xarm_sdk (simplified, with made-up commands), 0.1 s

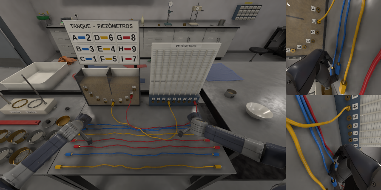R 532 -352 1, 12 -60 -79, 98 19 0, 7, tips 17 32 106, 18 63 108, 6 43 74, -10 40 66, -22 39 60. L 526 390 0, 25 56 -79, -91 41 0, 6, tips 17 -32 106, 18 -63 107, 6 -44 74, -10 -40 66, -21 -39 60. Base. Head 0 41. Camera 116 0 622, 75 0 -66, 0 -100 0
right.set_servo_cartesian([532.4, -352.1, 0.9, 179.7, 37.9, 100.6])
right.set_gripper_position(59)
right.move_thumb(17.2, 31.5, 106.5)
right.move_index(17.7, 63.2, 107.5)
right.move_middle(6.2, 43.3, 74.2)
right.move_ring(-10.1, 40.0, 65.9)
right.move_little(-21.7, 38.8, 59.7)
left.set_servo_cartesian([525.9, 390.1, 0.4, 180.0, 38.1, -114.2])
left.set_gripper_position(58)
left.move_thumb(17.2, -31.7, 106.1)
left.move_index(17.8, -62.9, 107.3)
left.move_middle(6.1, -43.5, 74.0)
left.move_ring(-9.6, -40.0, 65.8)
left.move_little(-21.3, -39.0, 59.6)
base.move(0.0, 0.0, 0.0)
head.move(0.0, 41.3)

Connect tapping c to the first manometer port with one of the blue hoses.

right.set_servo_cartesian([531.7, -351.9, -1.6, 180.0, 37.8, 100.7])
right.set_gripper_position(60)
right.move_thumb(17.4, 31.3, 106.6)
right.move_index(17.6, 62.8, 107.5)
right.move_middle(6.2, 43.4, 74.4)
right.move_ring(-10.2, 40.0, 65.8)
right.move_little(-21.1, 38.9, 59.1)
left.set_servo_cartesian([525.7, 390.0, -2.0, 179.9, 38.0, -114.2])
left.set_gripper_position(51)
left.move_thumb(17.9, -33.2, 105.7)
left.move_index(18.2, -61.2, 106.7)
left.move_middle(5.8, -43.9, 74.0)
left.move_ring(-9.7, -40.2, 65.7)
left.move_little(-21.2, -39.2, 59.5)
base.move(-0.1, 0.0, 0.0)
head.move(-0.2, 41.2)
